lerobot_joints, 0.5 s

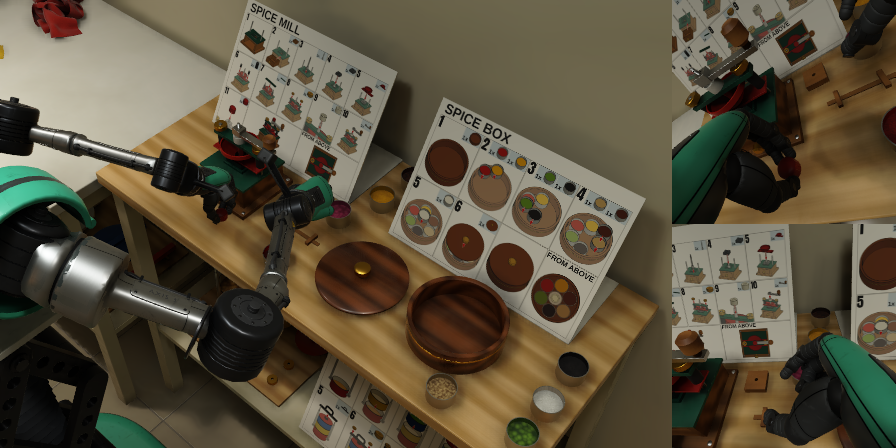R joints 49 59 -71 97 46 -24 82, 552 -173 126, 17 66 -73, 97 -25 0, 24, tips 16 20 124, 15 74 125, 6 43 74, -10 40 66, -21 39 59. L joints 48 10 -77 89 11 -91 86, 458 -51 70, 0 1 -100, -97 -25 -1, 18, tips 15 -31 124, 24 -63 125, 7 -64 125, -10 -43 56, -22 -42 51. Torso joints 414. Base. Camera -247 -970 1231, 52 45 -72, 66 -75 0
{"right_j1.pos": 49.1, "right_j2.pos": 59.0, "right_j3.pos": -71.1, "right_j4.pos": 97.5, "right_j5.pos": 46.4, "right_j6.pos": -23.6, "right_j7.pos": 82.5, "right_grip.pos": 25, "right_thumb_x.pos": 15.6, "right_thumb_y.pos": 19.9, "right_thumb_z.pos": 124.0, "right_index_x.pos": 15.4, "right_index_y.pos": 74.3, "right_index_z.pos": 125.2, "right_middle_x.pos": 6.4, "right_middle_y.pos": 43.4, "right_middle_z.pos": 73.9, "right_ring_x.pos": -10.0, "right_ring_y.pos": 40.2, "right_ring_z.pos": 66.1, "right_little_x.pos": -21.0, "right_little_y.pos": 38.7, "right_little_z.pos": 59.4, "left_j1.pos": 48.5, "left_j2.pos": 10.2, "left_j3.pos": -76.7, "left_j4.pos": 89.0, "left_j5.pos": 11.5, "left_j6.pos": -90.6, "left_j7.pos": 86.2, "left_grip.pos": 18, "left_thumb_x.pos": 15.1, "left_thumb_y.pos": -31.0, "left_thumb_z.pos": 123.9, "left_index_x.pos": 23.7, "left_index_y.pos": -63.1, "left_index_z.pos": 125.4, "left_middle_x.pos": 6.7, "left_middle_y.pos": -64.1, "left_middle_z.pos": 124.6, "left_ring_x.pos": -10.3, "left_ring_y.pos": -42.5, "left_ring_z.pos": 56.0, "left_little_x.pos": -22.0, "left_little_y.pos": -41.8, "left_little_z.pos": 50.8, "t1.pos": 413.9, "forward.pos": 0.0, "left.pos": 0.0, "turn_left.pos": 0.0}

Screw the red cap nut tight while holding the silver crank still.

{"right_j1.pos": 49.1, "right_j2.pos": 59.1, "right_j3.pos": -71.0, "right_j4.pos": 97.5, "right_j5.pos": 46.4, "right_j6.pos": -23.7, "right_j7.pos": 82.5, "right_grip.pos": 25, "right_thumb_x.pos": 15.6, "right_thumb_y.pos": 19.9, "right_thumb_z.pos": 124.0, "right_index_x.pos": 15.4, "right_index_y.pos": 74.3, "right_index_z.pos": 125.1, "right_middle_x.pos": 6.4, "right_middle_y.pos": 43.3, "right_middle_z.pos": 73.7, "right_ring_x.pos": -10.0, "right_ring_y.pos": 39.9, "right_ring_z.pos": 65.9, "right_little_x.pos": -20.7, "right_little_y.pos": 38.7, "right_little_z.pos": 59.4, "left_j1.pos": 56.0, "left_j2.pos": 15.1, "left_j3.pos": -68.6, "left_j4.pos": 93.7, "left_j5.pos": 19.5, "left_j6.pos": -95.8, "left_j7.pos": 80.0, "left_grip.pos": 3, "left_thumb_x.pos": 15.9, "left_thumb_y.pos": -39.5, "left_thumb_z.pos": 121.8, "left_index_x.pos": 22.8, "left_index_y.pos": -57.8, "left_index_z.pos": 124.0, "left_middle_x.pos": 6.5, "left_middle_y.pos": -59.7, "left_middle_z.pos": 123.1, "left_ring_x.pos": -10.2, "left_ring_y.pos": -42.4, "left_ring_z.pos": 56.1, "left_little_x.pos": -21.6, "left_little_y.pos": -41.8, "left_little_z.pos": 51.0, "t1.pos": 413.4, "forward.pos": 0.0, "left.pos": 0.0, "turn_left.pos": 0.0}
